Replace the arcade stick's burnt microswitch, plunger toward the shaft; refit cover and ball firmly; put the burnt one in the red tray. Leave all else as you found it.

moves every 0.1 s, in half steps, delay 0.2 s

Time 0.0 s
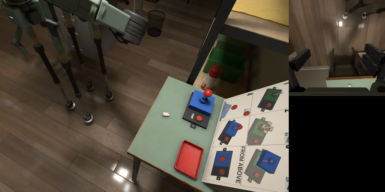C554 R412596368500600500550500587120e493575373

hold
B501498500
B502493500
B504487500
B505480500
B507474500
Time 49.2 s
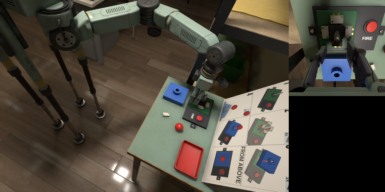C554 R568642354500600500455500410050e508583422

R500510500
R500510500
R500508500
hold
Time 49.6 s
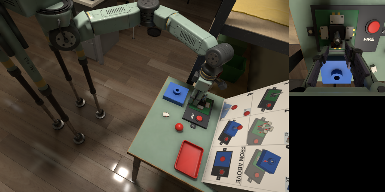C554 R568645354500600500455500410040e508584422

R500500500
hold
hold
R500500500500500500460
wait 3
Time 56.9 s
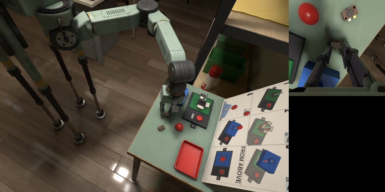C554 R534650338500600500400500501027e508587425

R500490500
R500482500
R500474500
R500476500
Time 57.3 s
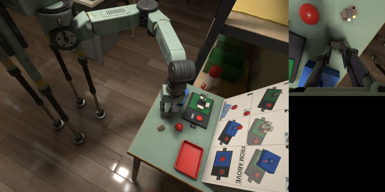C554 R534649338500600500400500501027e508587425

hold
hold
hold
R512486506500486500500
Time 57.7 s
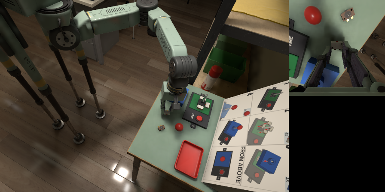C554 R534645338500600500400500501027e507585425

R531474514500470500500
R555468526500448500500
R574474537500432500500e498492501
R583480542500422500500
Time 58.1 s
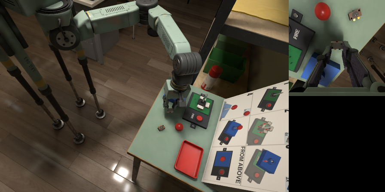C554 R538642340500600500401500487027e507583425

R586488542500416500500
R586494542502416499500
R581502539502424499500
R564510531502444499500
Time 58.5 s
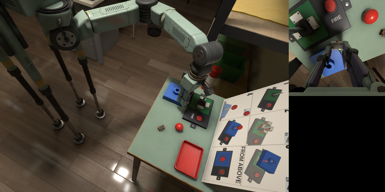C554 R555638348499600499424499435027e507582425

R546516520502462499500
R523520510500478497500
R508520504
R501514502500498500500
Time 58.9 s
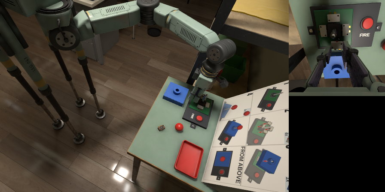C554 R567641354499600500453500412027e508582422

hold
R500500500500500500500
hold
hold
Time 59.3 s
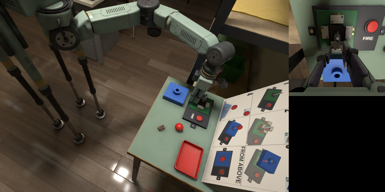C554 R568643354500600500455500411027e508583422

R502502499
R502506499
R499508498
R499508498
R500508500
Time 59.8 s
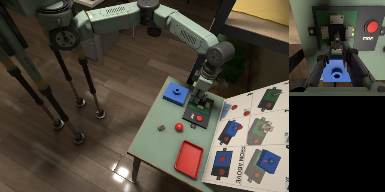C554 R568643354500600500455500411027e508583422

R500508500
R500508500
R500508500
hold
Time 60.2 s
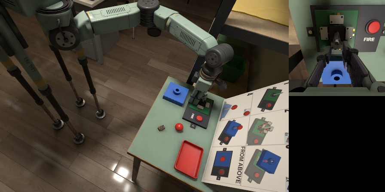C554 R568645354500600500455500411027e508584422

hold
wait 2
R500502500500498500523
hold
hold
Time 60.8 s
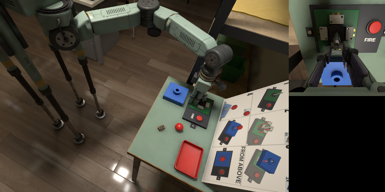C554 R568646354500600500455500411027e508584422

hold
hold
hold
R500490500
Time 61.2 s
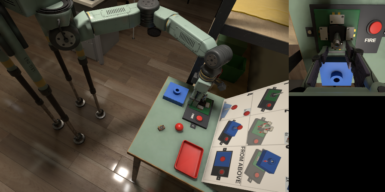C554 R568646354500600500456500410047e508585422

R498474501
R482462509
R457460520
R437466533
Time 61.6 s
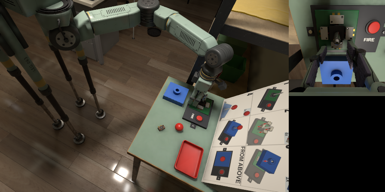C554 R568644354500600500456500410050e508583422

R425474537
R428490535
R447504526
R467510516
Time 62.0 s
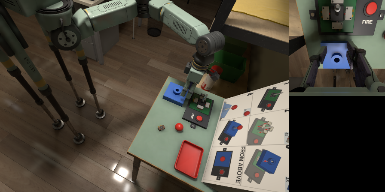C554 R556637360501600500456500410050e502579433

R485508507
hold
hold
hold
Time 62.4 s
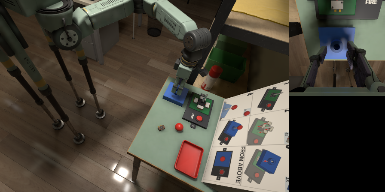C554 R548637364501600500456500410050e498578439

R500516500
R500530500
R500534500
R500524500
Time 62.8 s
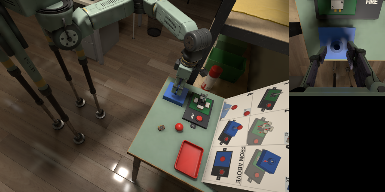C554 R548639364500600500456500410050e499579439

R500514500
hold
hold
hold
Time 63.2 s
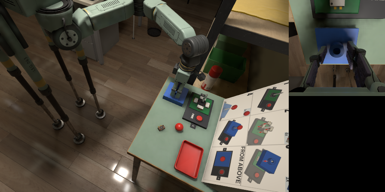C554 R548644364500600500456500410050e499582439

R500500500500500500460
R500500500500500500460
R500500500500500500460
R500500500500500500460
R500500500500500500465
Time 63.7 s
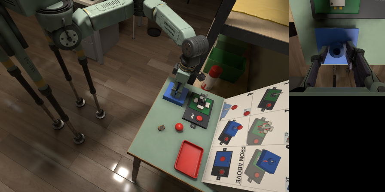C554 R548644364500600500456500410043e499582439

hold
hold
hold
R500496500
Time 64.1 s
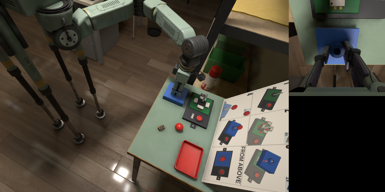C554 R548644364500600500456500410034e499582439

R500488500
R500476500
R500468500
R500472500
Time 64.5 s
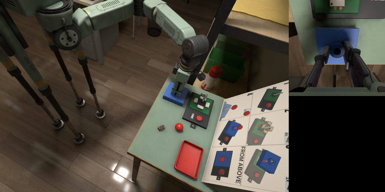C554 R548643364500600500456500410034e499581439

R501484502
hold
R500500500
hold
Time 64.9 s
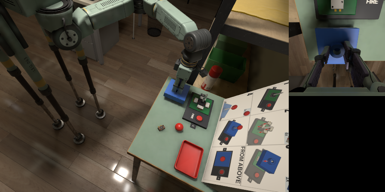C554 R548638364500600500456500410034e498579439

R502488499
R506464495
R521438488
R541426481500502500500
R561428471
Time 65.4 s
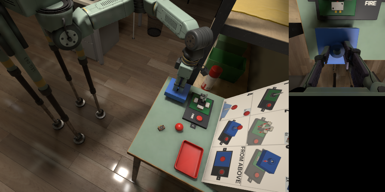C554 R549635363500600500456500410034e499577439

R575444463
R585466457
R591488455
R576522464
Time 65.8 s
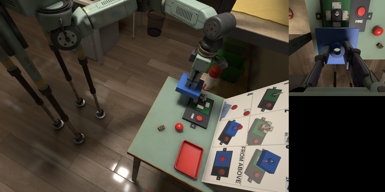C554 R560621358499600500455499411034e504571427

R550556476
R527576489
R510580497
R502566499
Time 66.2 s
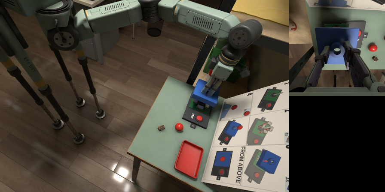C554 R575624350499600500455500411034e510574411

R498548501
R498528501
hold
hold
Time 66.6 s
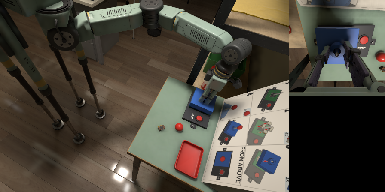C554 R577637350500600500455500411034e511580412

hold
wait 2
R502500499
R502502499500498500500
R500508500
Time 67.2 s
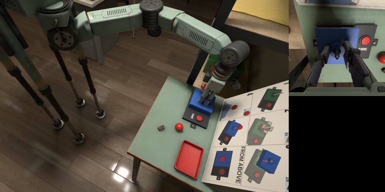C554 R577639350500600500455500411034e511581412

R500510500
R500510500
R500510500
R500514500
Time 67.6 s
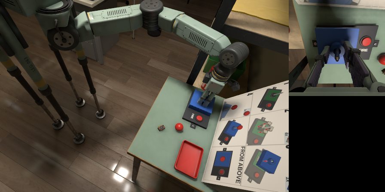C554 R577640350500600500456500410034e511582412

R500518500
R500522500
R500526500
R500530500
R500536500
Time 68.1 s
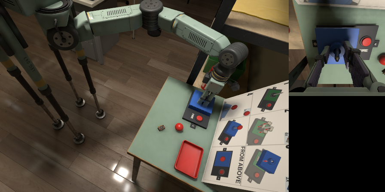C554 R577640350501600500456500410034e511582412

R500538500
R500542500
R502504499
hold
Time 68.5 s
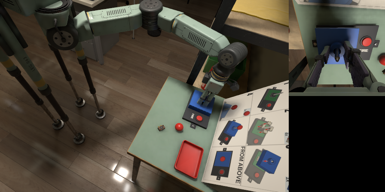C554 R577641350501600499456500410034e511582412

hold
hold
hold
hold
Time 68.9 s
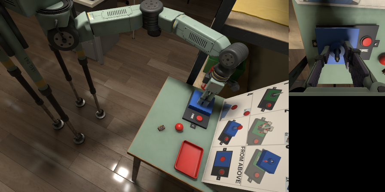C554 R577641350500600500456500410034e511582412

R500502500
R500498500
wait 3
R502498499500500500516
hold
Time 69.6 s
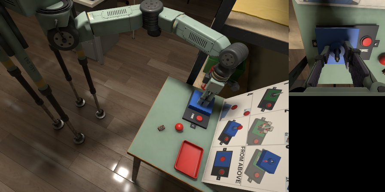C554 R577641350500600500456500410034e511582412

hold
hold
hold
hold
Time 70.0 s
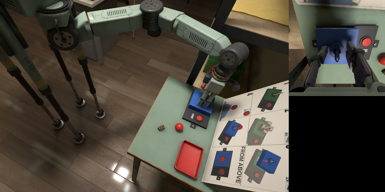C554 R577640349500600500456500410050e511582412

R498496501
R497472500500494500500
R495446494500486500500
R480426477500466500500
R460428458500446500500
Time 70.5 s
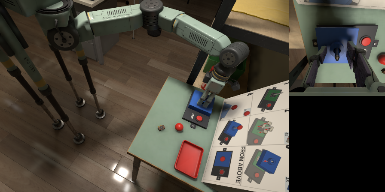C554 R577638350500600500457500410050e511581412

R440452438500430500500
R427486425501422502500
R420516420500418503500
R426534423500420503500
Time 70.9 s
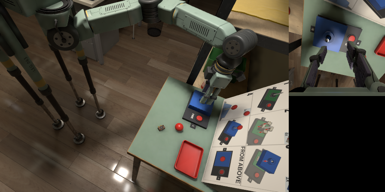C554 R569625342501600500490500400050e510572410

R429550428498422501500
R434558435500430500500
R451558452500444500500
R474548472498462501500
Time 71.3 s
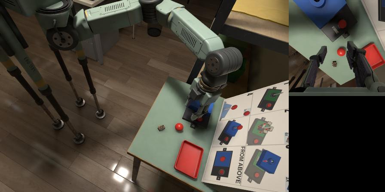C554 R553631326500600500546500411050e511571406

R489530489498480501500
R496512495
hold
hold
